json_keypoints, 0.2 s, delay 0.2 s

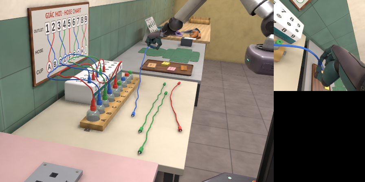R 648 -303 204, 10 -37 -92, 93 -29 22, 2, tips 18 34 106, 19 57 108, 7 45 63, -10 43 56, -22 42 51. Base. Camera 368 1385 566, 19 -92 -35, -97 -23 6
{"arm": {"points": [635.1, -258.8, 315.0, 637.4, -300.0, 201.8, 657.6, -306.2, 206.6], "thumb": [17.6, 34.4, 105.7], "index": [18.5, 57.2, 107.6], "middle": [6.6, 44.9, 62.7], "ring": [-10.4, 43.3, 56.1], "little": [-22.0, 41.6, 50.8]}, "base": [0.0, 0.0, 0.000]}

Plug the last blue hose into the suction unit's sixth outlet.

{"arm": {"points": [667.7, -169.9, 383.3, 683.4, -185.1, 264.9, 698.8, -196.8, 270.1], "thumb": [19.0, 48.3, 98.8], "index": [21.9, 42.7, 98.6], "middle": [6.6, 44.9, 62.2], "ring": [-10.6, 43.0, 55.7], "little": [-21.5, 41.6, 50.4]}, "base": [0.0, 0.1, 0.000]}
